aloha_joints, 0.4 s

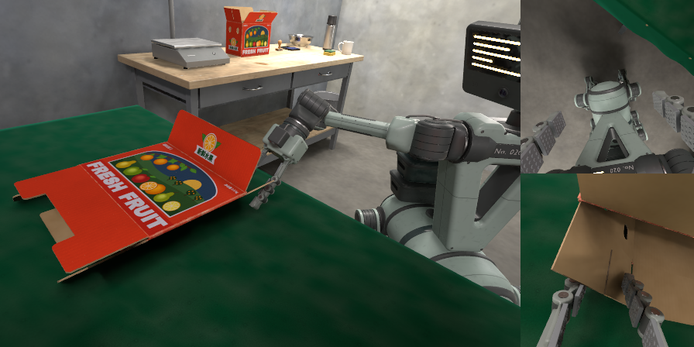R joints 99 134 -75 122 -111 76 -150, 265 -698 831, 44 -55 -71, -72 -69 9, 46. L joints 153 8 -111 78 -28 99 -118, 405 -44 1040, 0 0 -100, 0 -100 0, 116. Torso joints 149. Camera 846 -720 1214, -87 6 -49, 3 100 8
[2.674, 0.145, -1.930, 1.357, -0.491, 1.721, -2.054, 1.00, 1.729, 2.335, -1.305, 2.125, -1.939, 1.325, -2.613, 0.39, 0.149]

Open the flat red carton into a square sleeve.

[2.674, 0.145, -1.930, 1.356, -0.491, 1.722, -2.054, 1.00, 1.744, 2.355, -1.274, 2.061, -1.856, 1.320, -2.677, 0.25, 0.149]
